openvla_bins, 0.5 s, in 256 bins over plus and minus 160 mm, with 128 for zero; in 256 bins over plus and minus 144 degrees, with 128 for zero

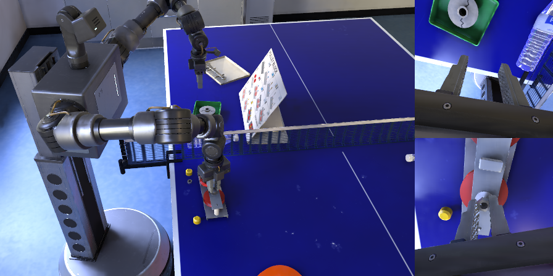R 24 185 1477, 1 78 63, 86 -32 39, 16. L -35 -249 1785, 1 78 63, 13 62 -77, 44. Camera 1160, -1 -78 -63

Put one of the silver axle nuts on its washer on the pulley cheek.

128 131 131 128 128 128 20 128 128 128 128 128 128 103
